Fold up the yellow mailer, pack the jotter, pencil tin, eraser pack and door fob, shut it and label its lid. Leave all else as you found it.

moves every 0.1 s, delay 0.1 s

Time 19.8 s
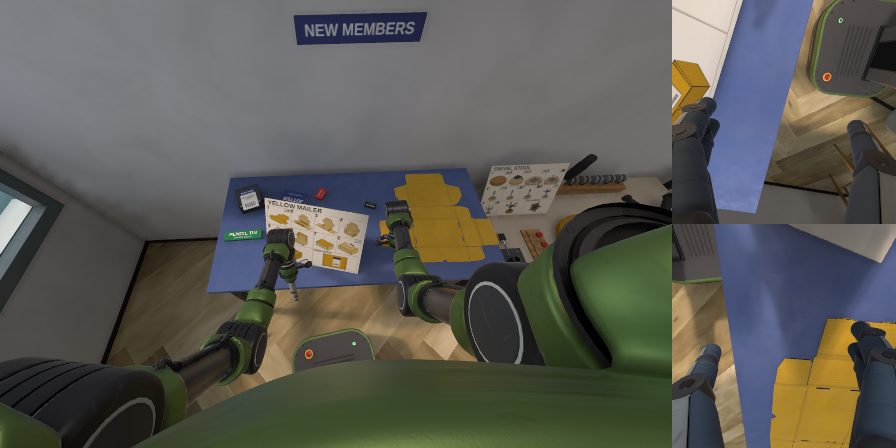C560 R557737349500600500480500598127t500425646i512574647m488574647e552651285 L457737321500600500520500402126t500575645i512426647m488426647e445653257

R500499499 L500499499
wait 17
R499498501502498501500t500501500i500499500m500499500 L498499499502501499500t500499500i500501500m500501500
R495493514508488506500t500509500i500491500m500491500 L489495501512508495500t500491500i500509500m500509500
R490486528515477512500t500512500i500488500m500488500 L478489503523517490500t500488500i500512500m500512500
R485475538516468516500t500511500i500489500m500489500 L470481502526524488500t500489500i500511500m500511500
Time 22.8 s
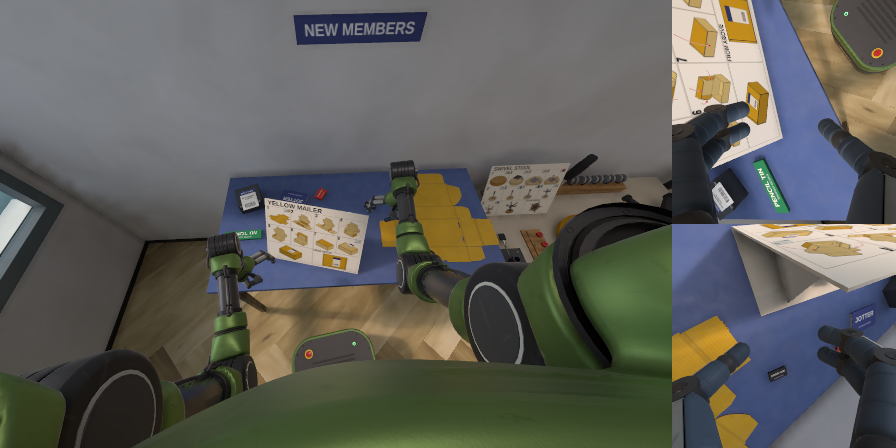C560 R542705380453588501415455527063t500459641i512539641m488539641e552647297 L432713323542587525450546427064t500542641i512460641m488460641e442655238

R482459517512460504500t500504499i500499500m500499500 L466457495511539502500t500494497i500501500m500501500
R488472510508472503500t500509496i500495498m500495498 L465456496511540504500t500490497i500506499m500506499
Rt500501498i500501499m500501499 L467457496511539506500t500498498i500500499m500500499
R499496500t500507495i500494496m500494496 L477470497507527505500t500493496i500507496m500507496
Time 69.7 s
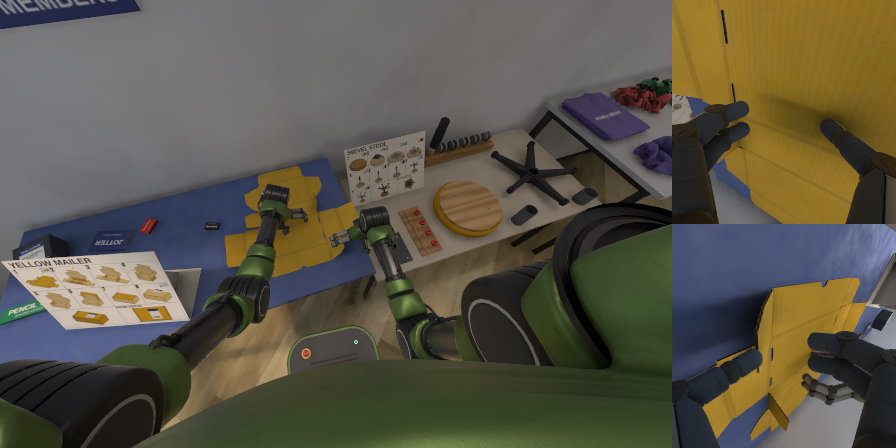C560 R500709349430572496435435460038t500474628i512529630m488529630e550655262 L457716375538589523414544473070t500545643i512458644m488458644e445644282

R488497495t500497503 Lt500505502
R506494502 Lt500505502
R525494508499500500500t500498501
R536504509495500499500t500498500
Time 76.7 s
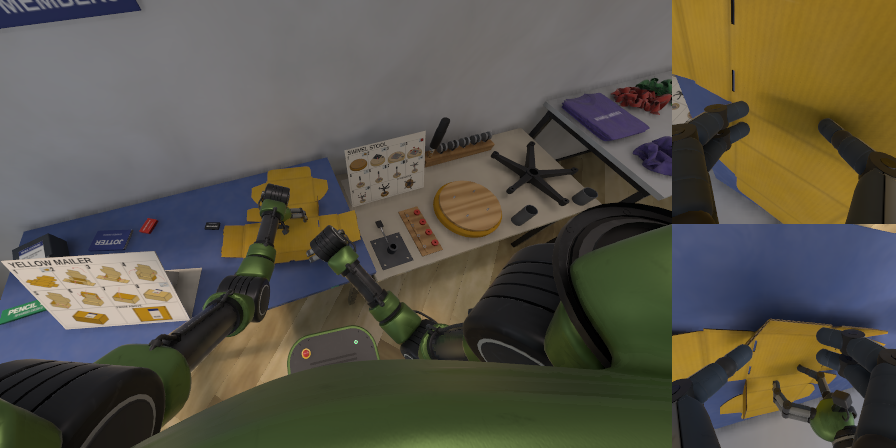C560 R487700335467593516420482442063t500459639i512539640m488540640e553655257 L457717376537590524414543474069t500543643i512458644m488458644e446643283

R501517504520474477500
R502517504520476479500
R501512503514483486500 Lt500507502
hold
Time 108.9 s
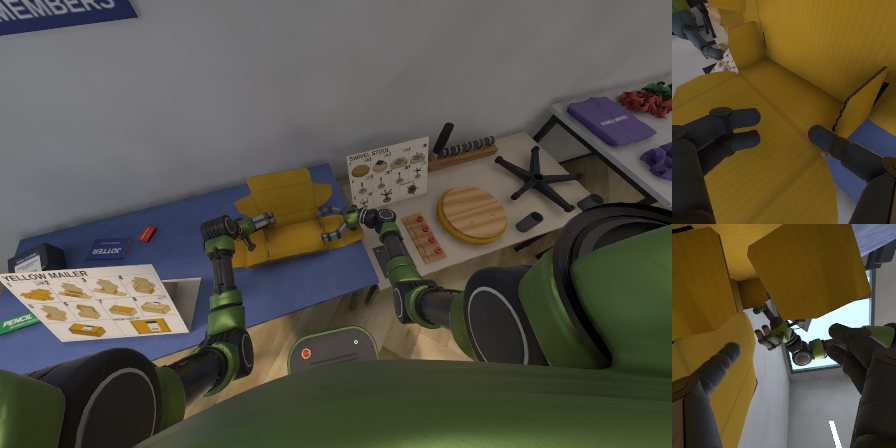C560 R486698362405512473526489404089t500446645i512552646m488551646e549652283 L436700366562554556434575500043t500531629i512471631m488471631e438654253

R499500500
hold
R497503501t500495500i500505500m500506500
R493509502
R492515502499500499500t500505500i500495500m500494500
R494517501495500496500t500507500i500495500m500494500 Lt500511504
R497515501494500495500t500512499i500488498m500487498
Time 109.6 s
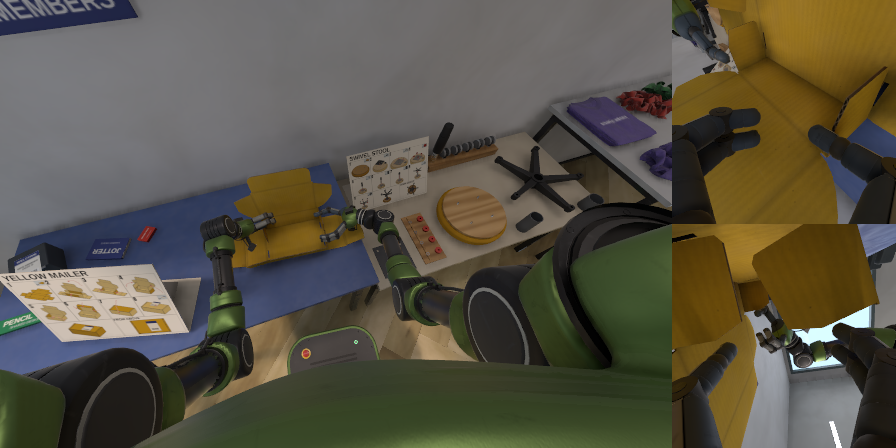C560 R485701363405512473526489404094t500444646i512555647m488555646e549652285 L436700366562554556434575500043t500531629i512471631m488471631e438654253

R499511502496500495500t500510495i500491496m500492496
R497508502498500496500t500509500i500492501m500492501
R495510500t500522497i500482498m500483497
R495512500499501497500t500530492i500474495m500475493 Lt500507502
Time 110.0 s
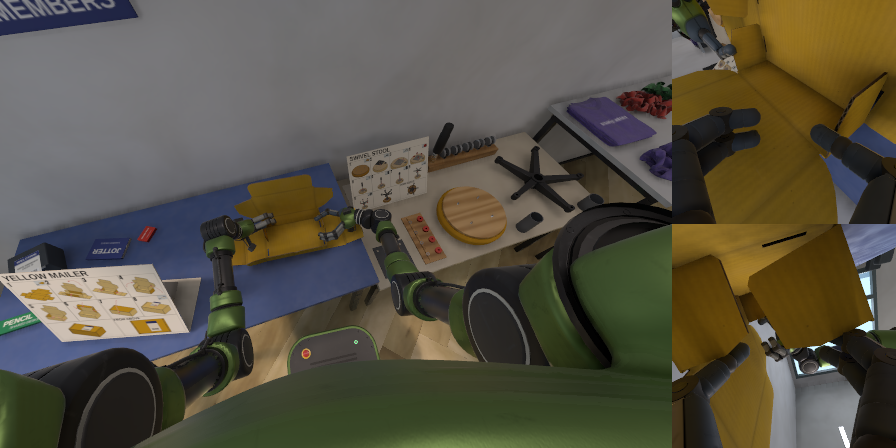C560 R484704364405516472526483405069t500458643i512544644m488542644e548651288 L436700366563554556434576500045t500533631i512471631m488471631e438654253

R494514499499501497500t500528490i500475493m500477492
R496514498t500516492 Lt500506502
Rt500506489i500488485m500490485 Lt500505502
Rt500499487i500491485m500497488 L501502501
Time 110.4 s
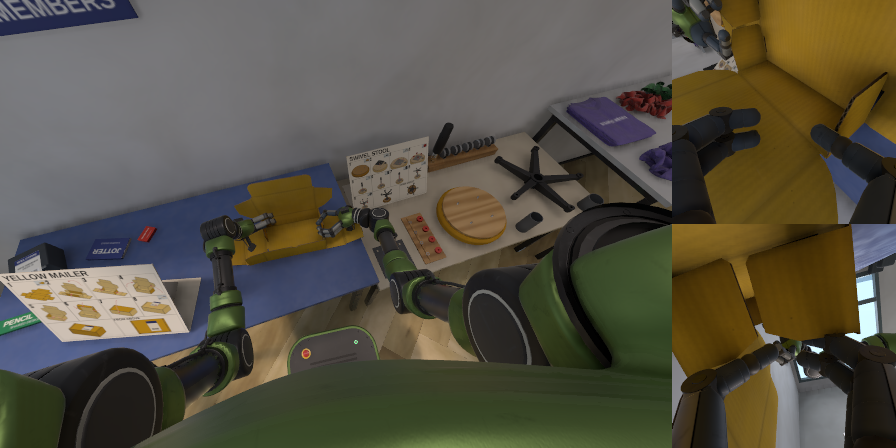C560 R482705365406518473524482405016t500488635i512524640m488518638e547651289 L436700367563554556434575500045t500533631i512471631m488471631e438654253

Rt500493492i500496489m500504493 L501497501t500504501
Rt500487501i500502497m500511502 L501492501t500503501
R502510497t500487504i500503499m500510503 L501487501t500501500
Rt500490504i500502500m500508502 L500486487497499499500t500499499
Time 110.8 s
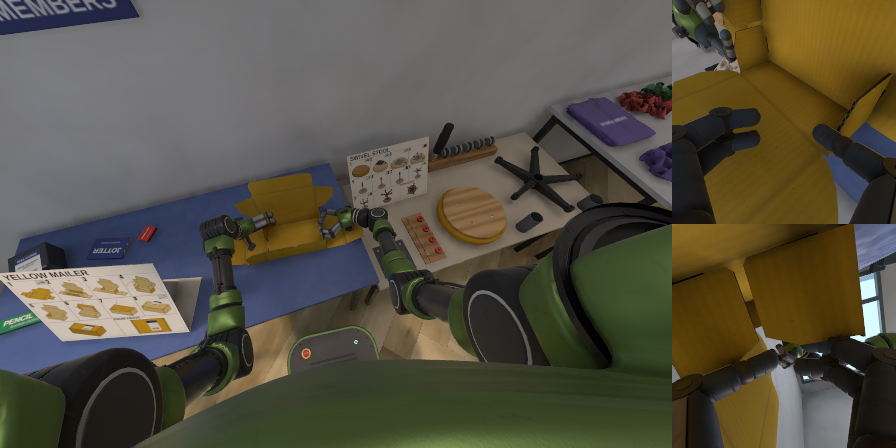C560 R482706366406519473523480405020t500484624i512523630m488518627e548651289 L437699367563554556435576501047t500535632i512471631m488471631e438654253

Ri500501500m500505501 L499488462491499500500t500498499
Rt500493503 L497492440486498500500t500496498
Rt500493503i500501500m500502501 L496497430483498500500t500496499
Rt500493503i500502501m500502501 L494507431483497500500
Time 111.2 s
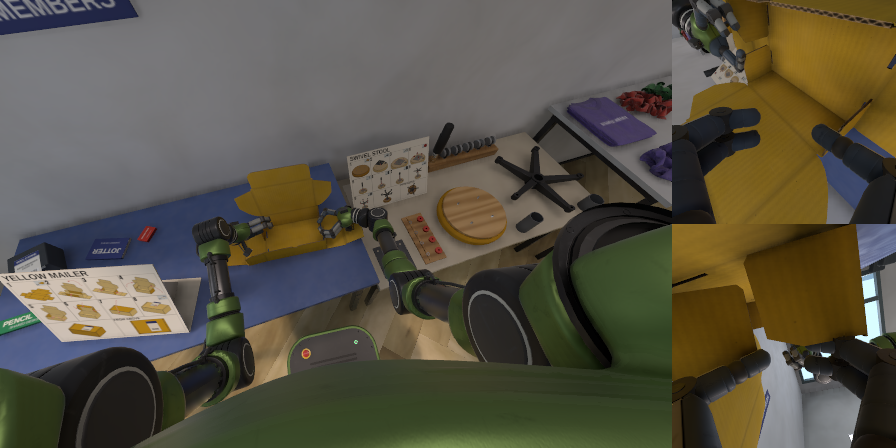C560 R482706365406519473523480405030t500479626i512525629m488526630e548651289 L435695352562560551435576491045t500533630i512471631m488471631e441655243

Rt500493502 L492521436484497500500
Rt500493502 L490532449487497500500
L490536466491498499500
Rm500501500 L493529483495500499500
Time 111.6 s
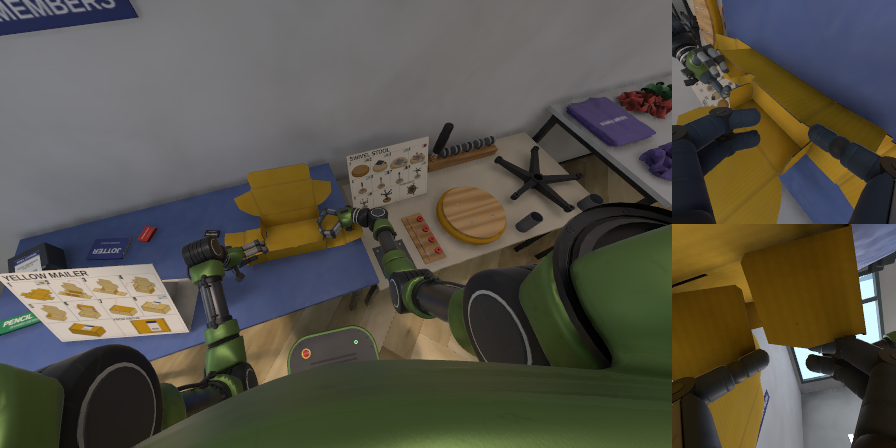C560 R482706365406519472524480405032t500478627i512526630m488527630e548650289 L433701332561567543436573476043t500531630i512471631m488471631e444656234

Ri500501501 L496516494
L499506499
hold
Rt500493503
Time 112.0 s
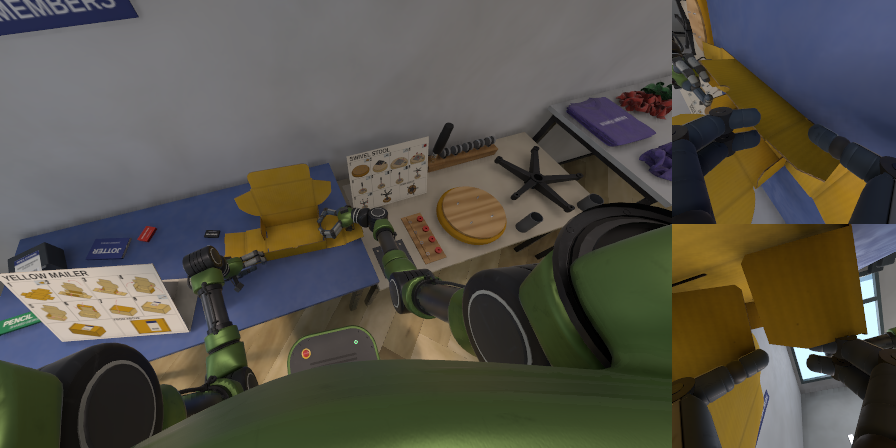C560 R482706365406519472524480405033t500478627i512527630m488528631e548651289 L431708328561568540437572473043t500531630i512471631m488471631e445655233

hold
hold
hold
L499501501
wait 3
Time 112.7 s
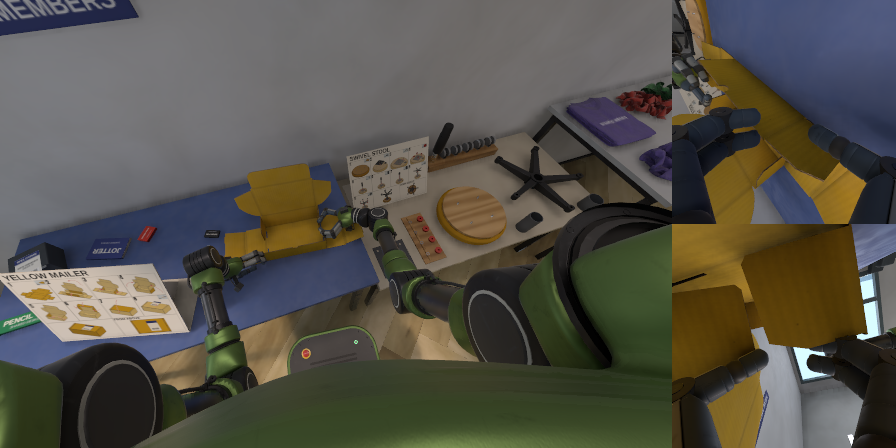C560 R482706365406519472524480405033t500478627i512527630m488528631e548651289 L431708328561568540437572473043t500531630i512471631m488471631e445655233

L495500509
L491499518
L488499525500502501500
L490500526499503501500
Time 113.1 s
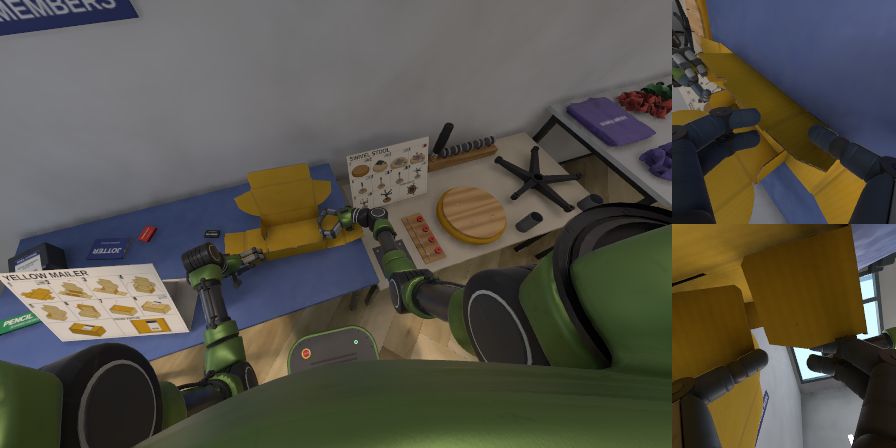C560 R482706365406519472524480405033t500477627i512527630m488528631e548651289 L428708333561569539436572473043t500531630i512471631m488471631e442656238

L494500527499505501500
L498500528500507501500
L504499528500509501500t500499499
L509499526500510501500
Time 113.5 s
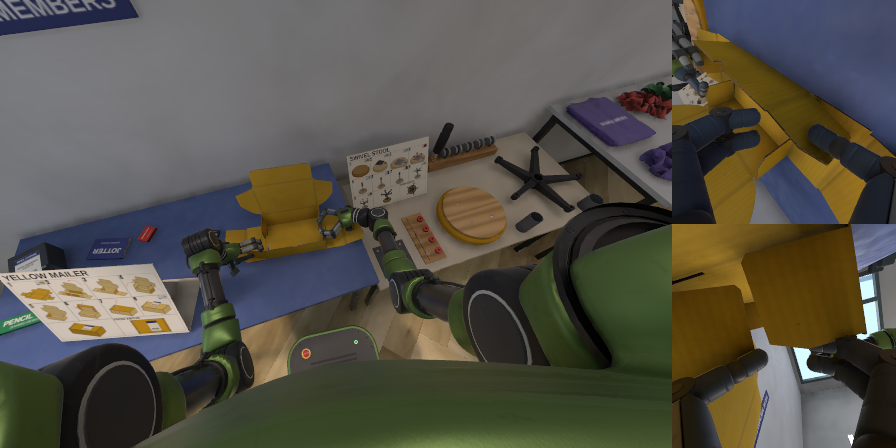C560 R482706365406519473524480405034t500476628i512527630m488528631e548650289 L427708342563569534433571478043t500531630i512471631m488471631e438655248

L514499523500510501500
L519500520500510501500
L522499515500510501500
L525499510500511501500
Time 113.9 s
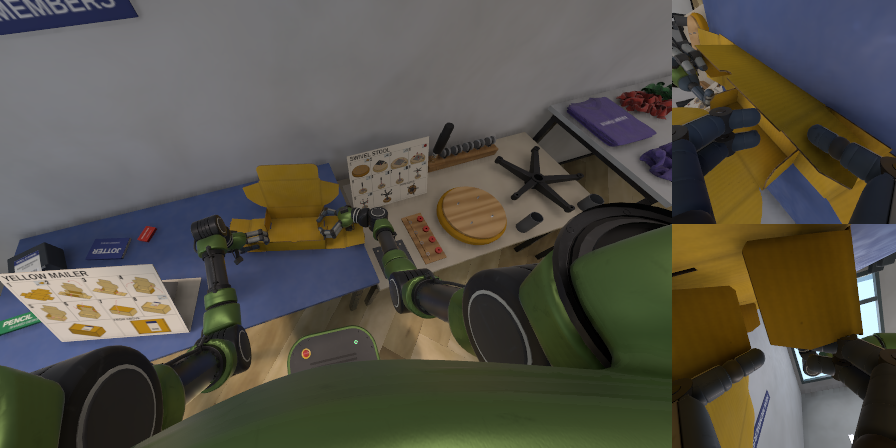C560 R482706365406519473524480405038t500474629i512528630m488528631e548650289 L432708348566570526431571485042t500530629i512471631m488471631e437654254

R501508494503500501500 L527499503500512501500
L527500497500512501500
Ri500499500 L525500492500513501500
L524500488500513501500t500500501
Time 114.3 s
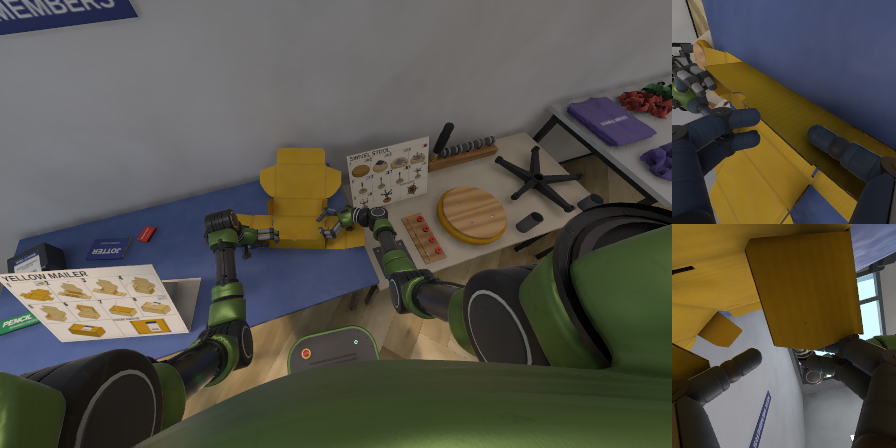C560 R482706365406520473523479405040t500471630i512529630m488528631e548650288 L442708348568571515428569497042t500530629i512471631m488471631e438653257

L521501483500512501500
L517501481499511500500
L510501486500507500500
L505500492500504500500
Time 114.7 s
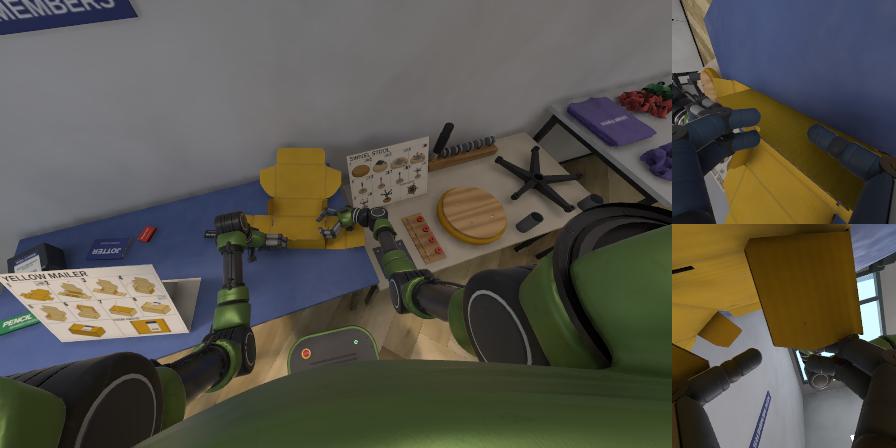C560 R482706365406520473523479405040t500471630i512529630m488528631e548651288 L448708343569572506428569506042t500530630i512471631m488471631e439654254

hold
L498499501500499500500
L490499511500493499500
L480498519500487499500
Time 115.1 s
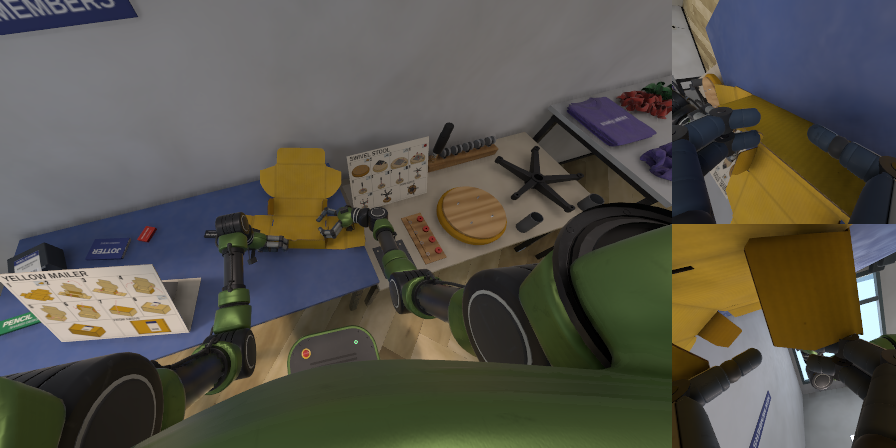C560 R482706365406520473523479405040t500471630i512529630m488528631e548650288 L448708343569572507428569506042t500530630i512471631m488471631e439654254

L470498519500484499500
L464498513500484499500
L461499503500486499500
L458499495500489499500
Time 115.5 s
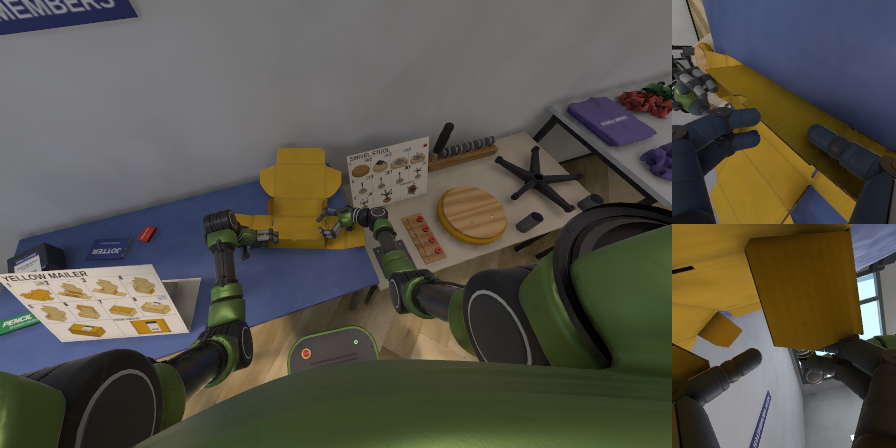C560 R482706365406520473523479405040t500471630i512529630m488528631e548650288 L436707348568571520429570492042t500530630i512471631m488471631e437653256

L451497493498493501500
L442496496497497504500
L436498499495499506500
L434504500494500507500
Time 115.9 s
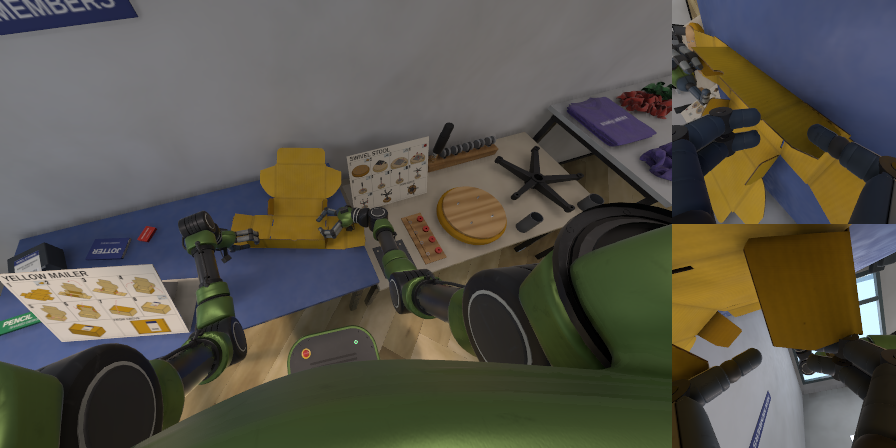C560 R482706365406520473523479405040t500471630i512528630m488528631e548650289 L419706347565572522429569486042t500530630i512471631m488471631e433652258

L435511500494501506500
L439517500495502504500
L453521500497502501500
L470522501498502499500
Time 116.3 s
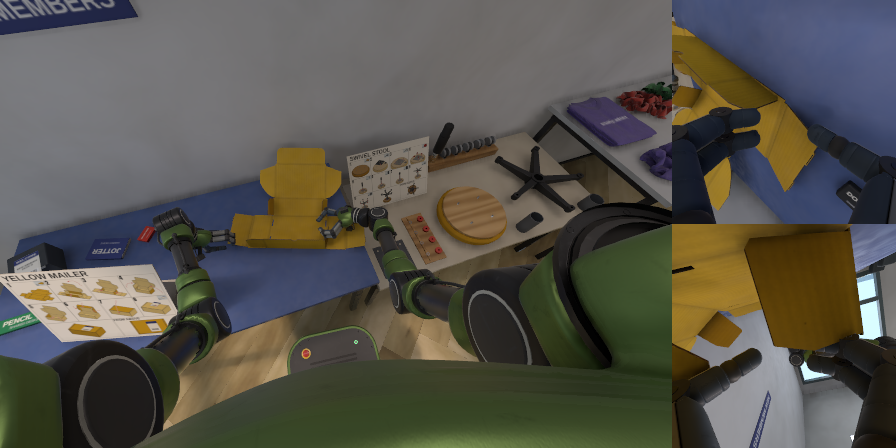C560 R482706365406520473523479405040t500471630i512529630m488528631e548651288 L394712347562577516425564483042t500530630i512471631m488471631e421646270

L486516501
R501508494 L495508501
hold
hold
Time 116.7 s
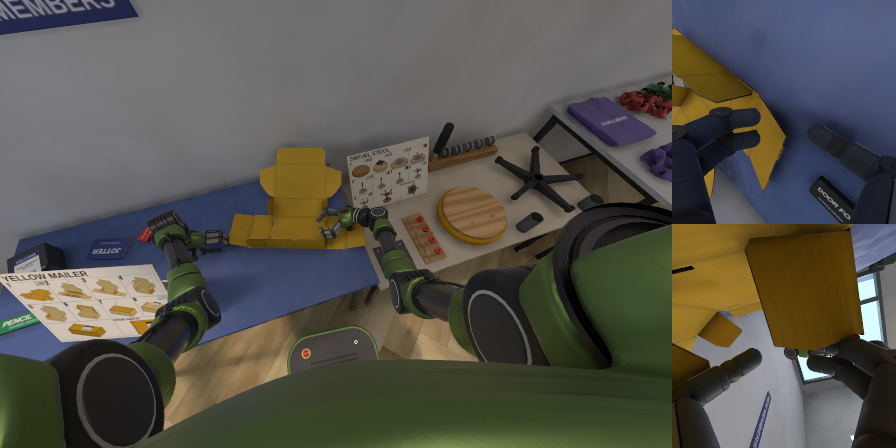C560 R482706365406520473523479405041t500471630i512529630m488528631e548650288 L391716347563576514425564483042t500530630i512471631m488471631e417644273

hold
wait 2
L501499499
hold
hold
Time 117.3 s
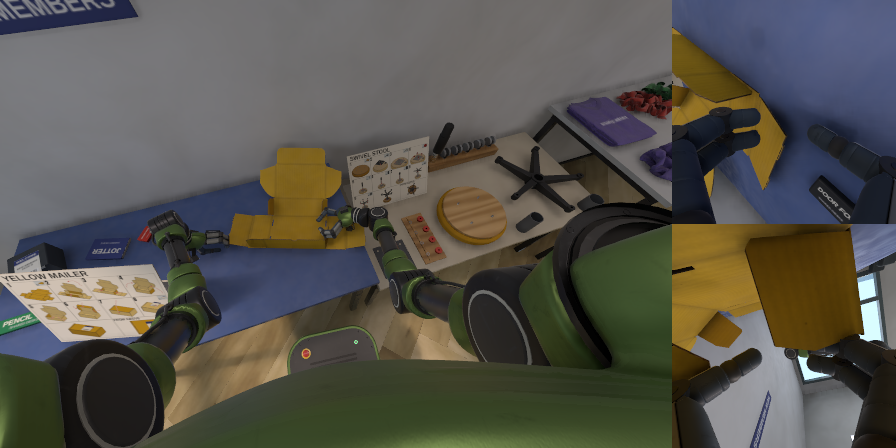C560 R482706365406520473523479405041t500471630i512529630m488528631e548650288 L391716347562577514425564483042t500530630i512471631m488471631e418644273

L501499500
hold
hold
L520484511499503504500t500508506i500492506m500492506
L540470522499505508500t500512513i500487513m500487513
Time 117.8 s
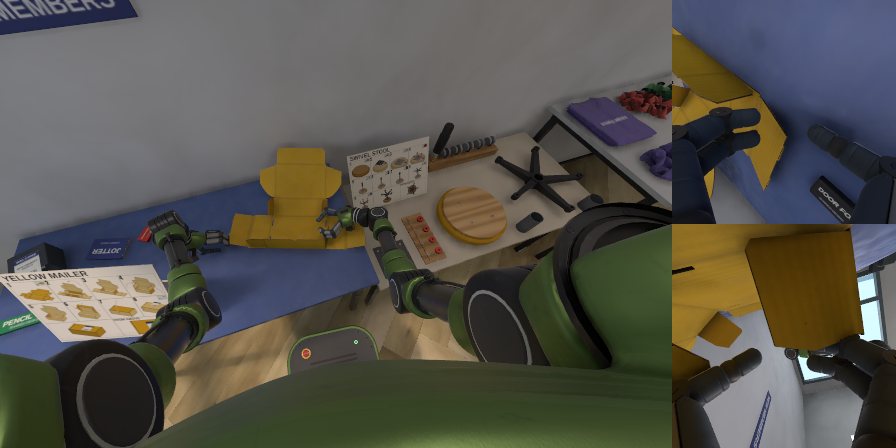C560 R482706365406520473523479405041t500471630i512529630m488528631e548650289 L392715348562577514424563483045t500532631i512470632m488470632e419644273

L558468531499508511500i500489512m500489512
L566479533500508512500t500507507i500494507m500494507
L568495535502510512500
L567508535503510511500t500501501
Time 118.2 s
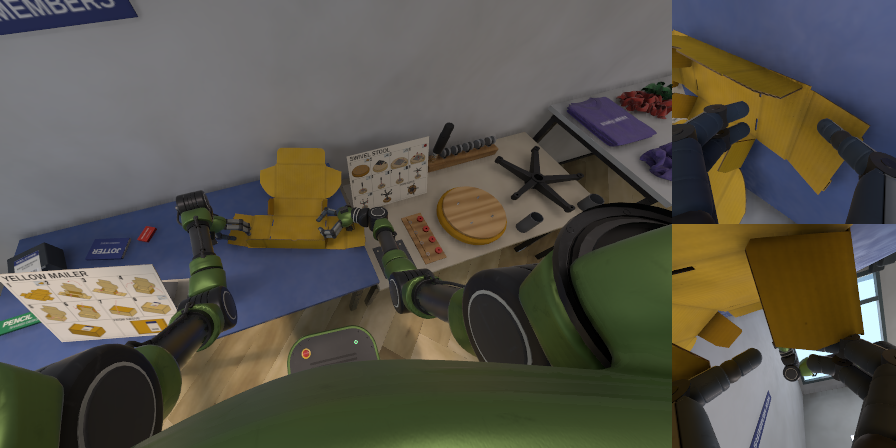C560 R482706365406520473523479405041t500471630i512529630m488528631e548650288 L414707359550586508414551491069t500543643i512458644m488458644e429646275

L565518535504510510500
L560523534505510509500
L542527523504507506500
L520526510
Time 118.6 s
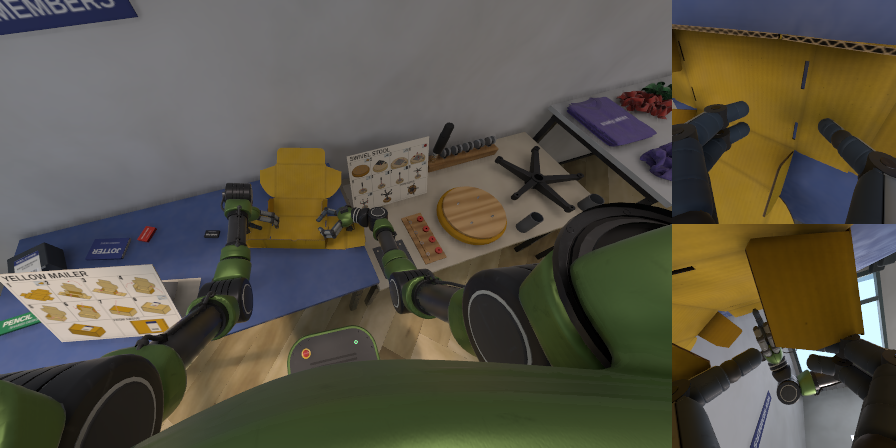C560 R482706365406520473523479405041t500471630i512529630m488528631e548650288 L435714371541591506409541504069t500543643i512458644m488458644e438643282

L503519495501497500500
L497509485501494500500
L496508476500491499500
L496507470499489499500t500505501
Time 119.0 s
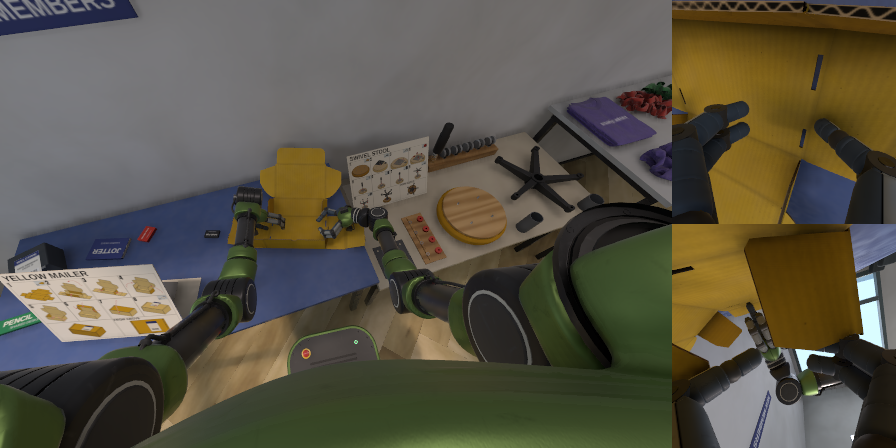C560 R482706365406520473523479405040t500471630i512529630m488528631e548650289 L435718369539592511408539501063t500538642i512458644m488458644e439645279

L496507469499487498500t500507501
L497506469499487498500t500509501
L497506472498488498500t500511501
L498506476498490498500t500512501
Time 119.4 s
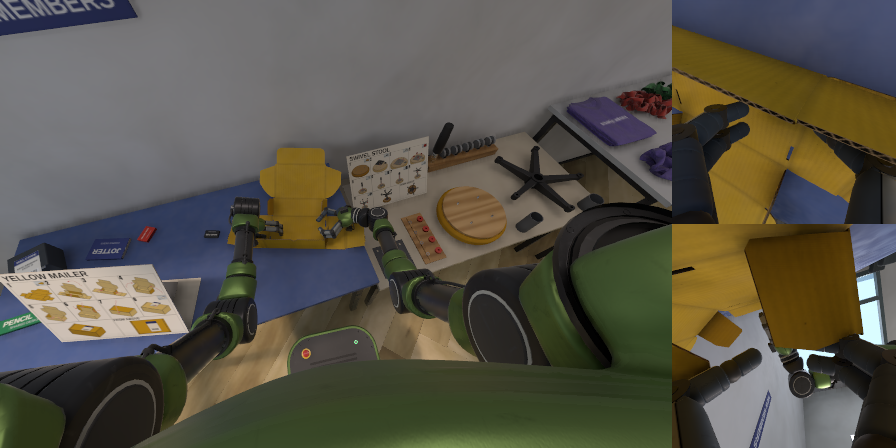C560 R482706365406520473523479405040t500471630i512529630m488528631e547650289 L434718361537591516409539489063t500538642i512458644m488458644e439649271

L499506484498493498500t500513501
R501507494 L500504490t500513501
R500500494 L499495496t500514501
R502492494 L496484495499499497500t500505496i500504494m500504494
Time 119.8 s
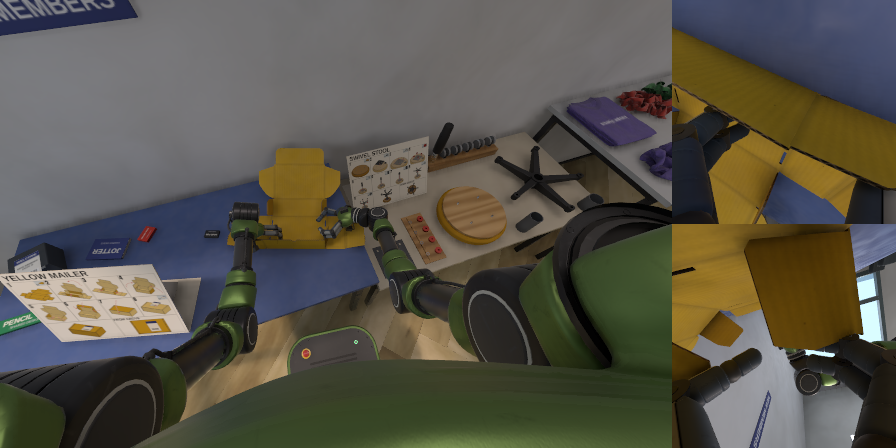C560 R482706365406520473523479405040t500471630i512528630m488528631e547651288 L434717357536591518410539482067t500542643i512458644m488458644e439651265

R512482497 L482477479499499493500t500491487i500512487m500512487
R521474502505499501500i500500501 L467476459499498488500t500485487i500512488m500512488
R516475504515491495500t500497504i500503504m500503504 L460479442499496484500t500491497i500501500m500501500
R504481502526482488500t500490510i500509511m500505508 L464483437501493483500t500490497i500505498m500505498
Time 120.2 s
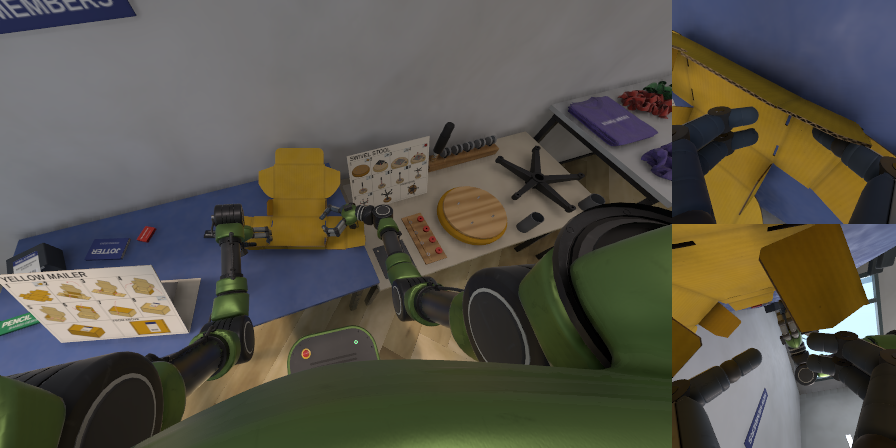C560 R487700364406521473524483404040t500471630i512528631m488528631e549652283 L427710348545588517414547480047t500534632i512470633m488470633e438652259

R494487503533475484500t500490511i500509511m500512512 L487491439506488482500t500484493i500511494m500511494
R491490503535472483500t500489509m500508508 L512499446510485483500t500479488i500518490m500518490
R491490503536471484500i500506505m500508506 L530506464510486486500t500504499i500498499m500498499
R491490501536470485500 L533509483508489491500i500492502m500492502
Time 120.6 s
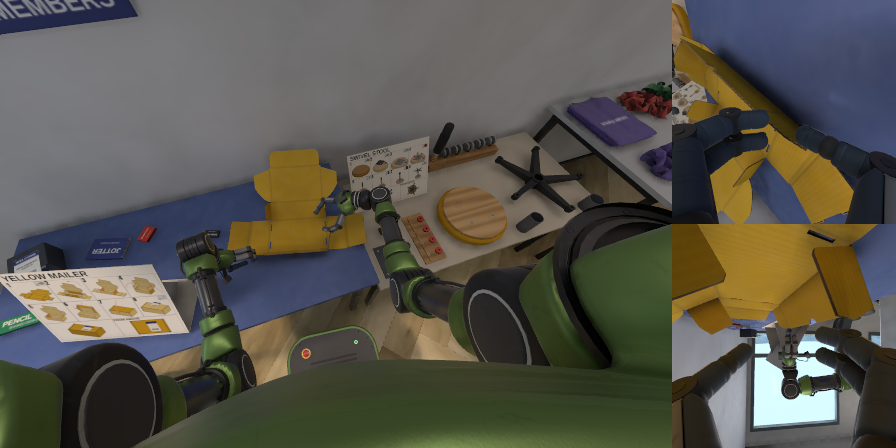C560 R485696366427555460556516419065t500458642i512539643m488540643e547650290 L426707326559573534432568473020t500517625i512481628m488481628e444655235

R490492501536469486500 L524508495505494495500
R489493502535469486500 L511505499502497498500
R488495502534468487500
R488496501534468488500
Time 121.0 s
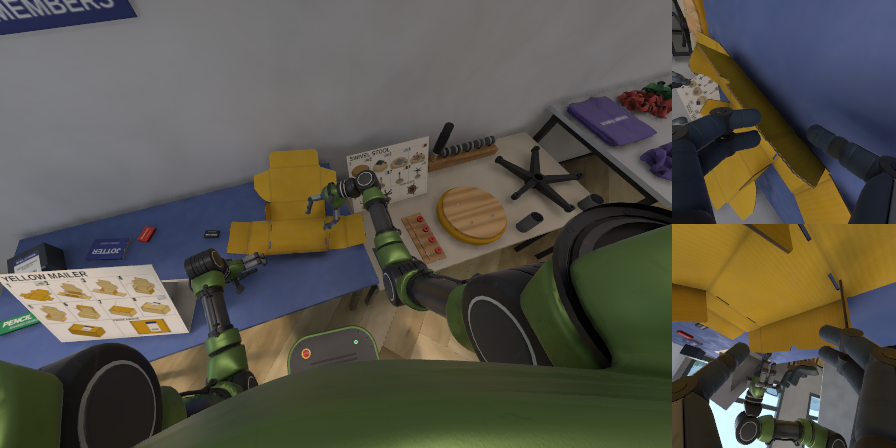C560 R482694367454583468585531458069t500456643i512542645m488542644e543648293 L431709326560569540437572472042t500530629i512471630m488471630e446655230

R488498500534467489500 L500500499
R488499499533466490500
R488501499532464490500
R487503499531463491500
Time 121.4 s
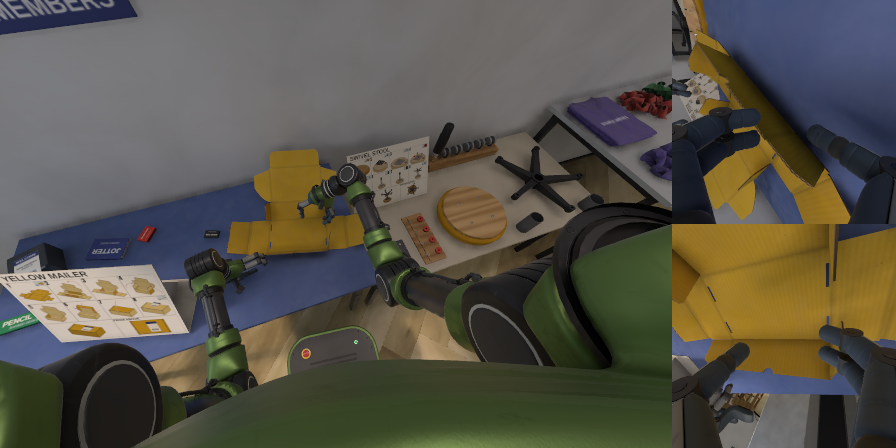C560 R478694367473596488596528503069t500456643i512542645m488542644e540648293 L431709326560569540437572472042t500530629i512471630m488471630e446655230

R487505499530463491500
R487506499529462492500
R488507499528461492500
R488508498527460492500
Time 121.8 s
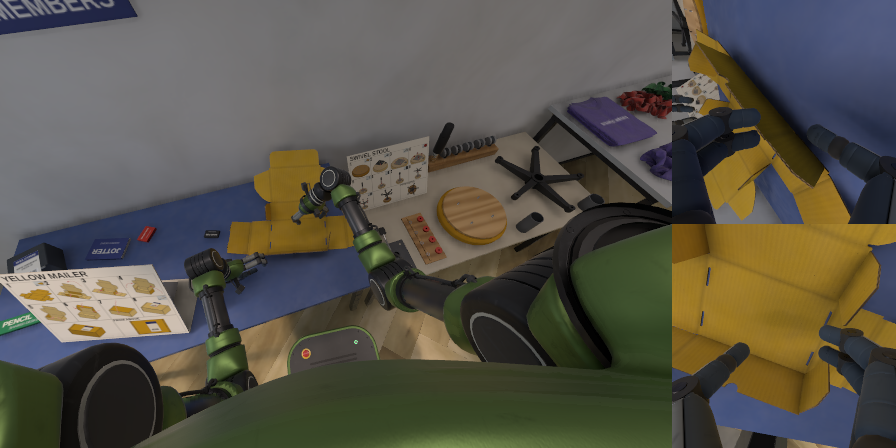C560 R473696368483597518581503559069t500456643i512542645m488542644e535648291 L431710326560569540437572472042t500530629i512471630m488471630e446655230

R488509498525459492500
R488510498524459493500
R488511499523458493500
R488512498523457493500
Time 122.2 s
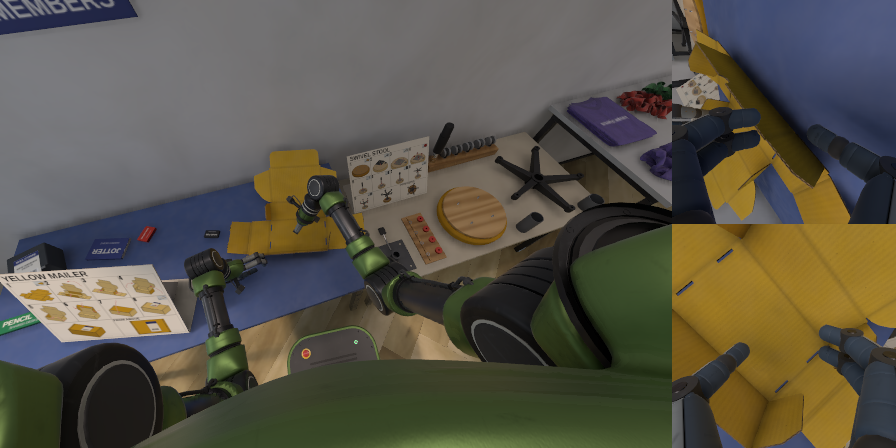C560 R469699368479591536546477585069t500456643i512542645m488542644e533648289 L431710326560569540437572472042t500530629i512471630m488471630e446655230

R489512498521456492500
R489511498520456492500
R489511499519456492500
R489511498518455493500
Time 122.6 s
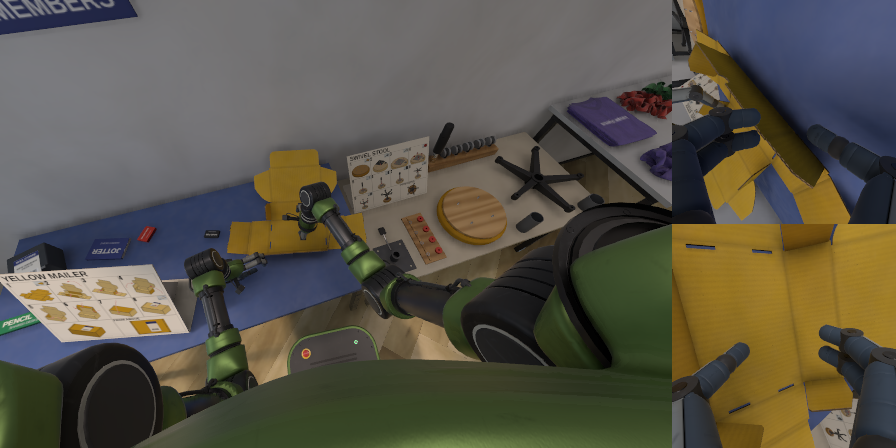C560 R464704368463582544488449585069t500456643i512542645m488542644e531648287 L431710326560569540437572472042t500530629i512471630m488471630e446655230

R490510498517455492500
R490510498516454492500
R490509498515454491500
R491509498514454490500
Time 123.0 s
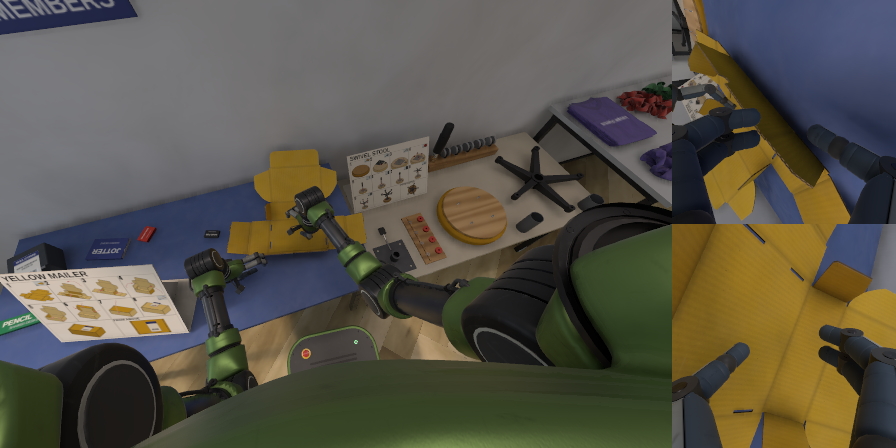C560 R460708368448578534441438552069t500456643i512542645m488542644e529648288 L431710326560569540437572472042t500530629i512471630m488471630e446655230

R491509497513454490500
R491509497512454490500
R491508497512454489500
R492507497512454488500
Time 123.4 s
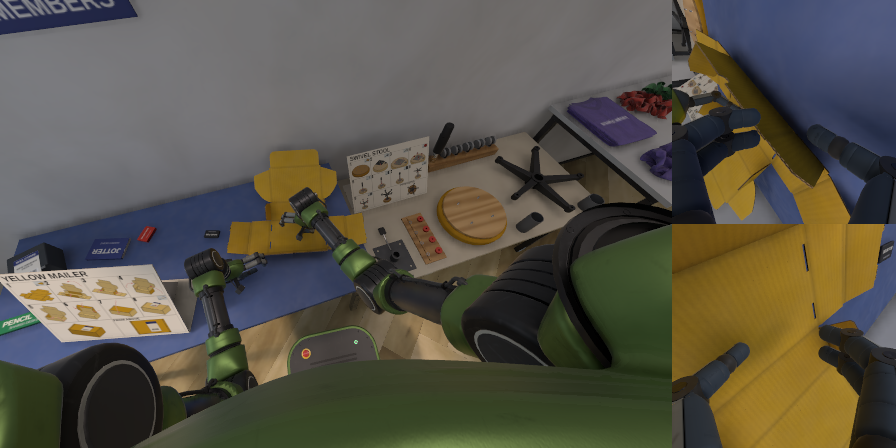C560 R456711367444581515418443500069t500456643i512542645m488542644e526646291 L431710326560569540437572472042t500530629i512471630m488471630e446655230

R492506497511454487500
R492506497510457488500
R495508498507470492500
R498510498
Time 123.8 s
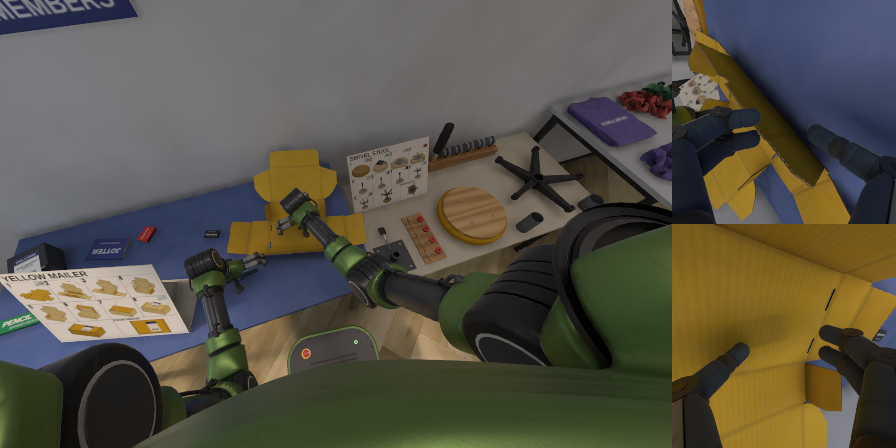C560 R454714366453588498423458452069t500456643i512542645m488542644e522643293 L432710326560569540437572472042t500530629i512471630m488471630e446655230

R501512498
R501512499
R501511499
R500514498t500498501
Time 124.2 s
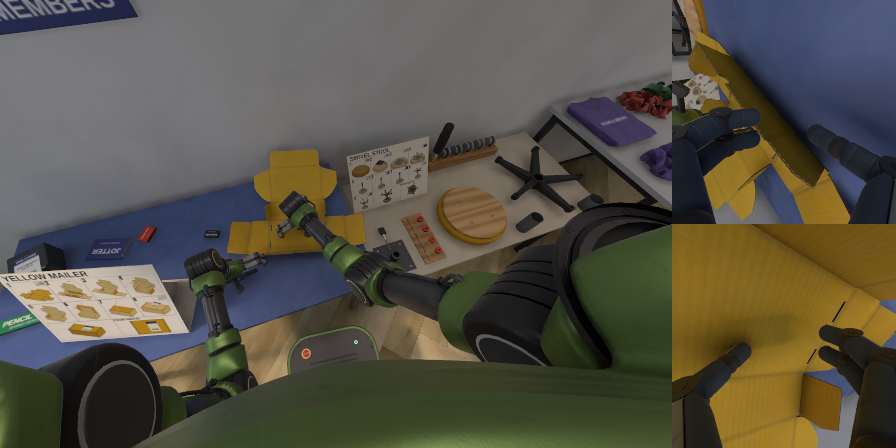C560 R454717367454589498424460448066t500460642i512542645m488542644e521643294 L431710326560569540437572472042t500530629i512471630m488471630e446655231

Rt500496502
Rt500494502
R498512496498500501500t500492503
Rt500491503
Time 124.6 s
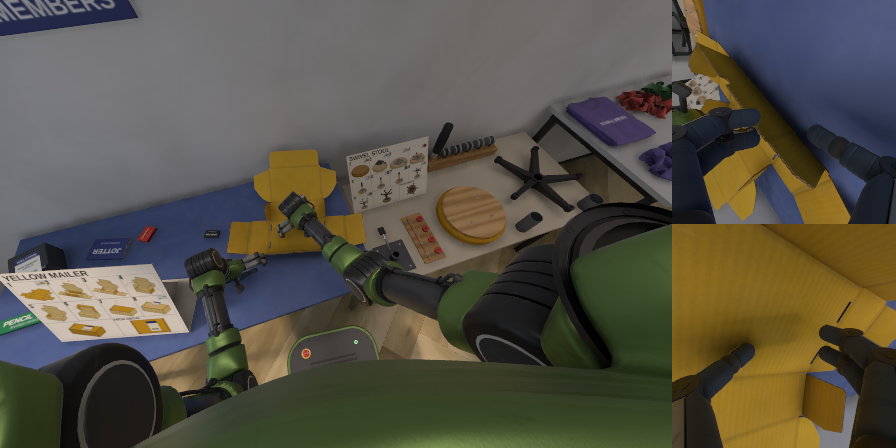C560 R454718367455590499424462448063t500462642i512542645m488542644e520642295 L431710326560569540437572472042t500530629i512471630m488471630e445655231

Rt500489503
Rt500488503
Rt500488503
R499512497t500487503
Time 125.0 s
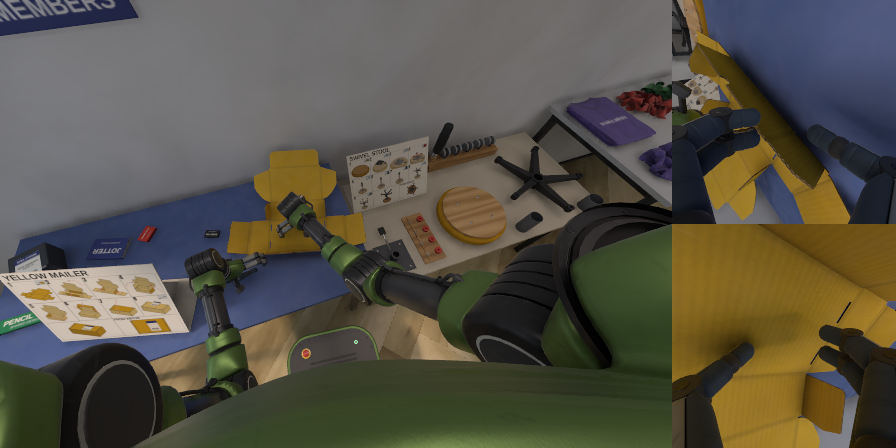C560 R453718367456590500423463448065t500461643i512542645m488542644e519642295 L431709327560569540437572472042t500530629i512471630m488471630e445655232

Rt500486502 L499501501
hold
Rt500485501
Rt500485501
Rt500484501
Rt500484501
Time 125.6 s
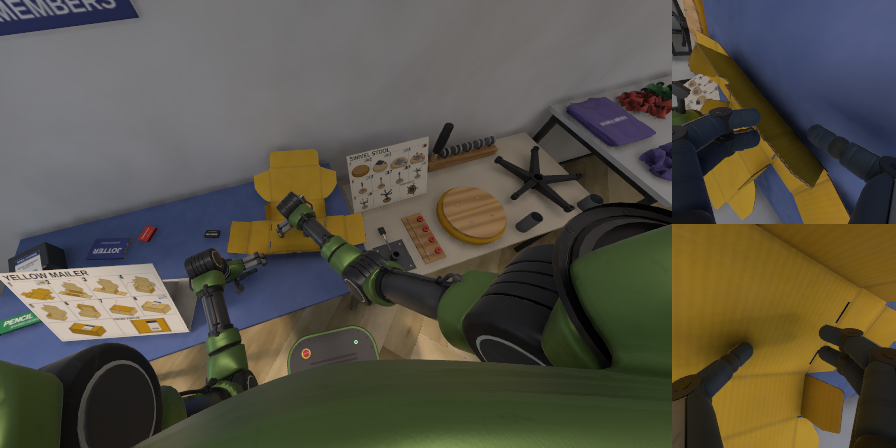C560 R453717367456590500423463448066t500460643i512542645m488542644e519642296 L431710327560569540437572472042t500530629i512471630m488471630e445655232

Rt500483501 L496504510500505500500
Rt500483501 L489510524500514500500
Rt500482501 L485509533500517500500
L486501533500512500500
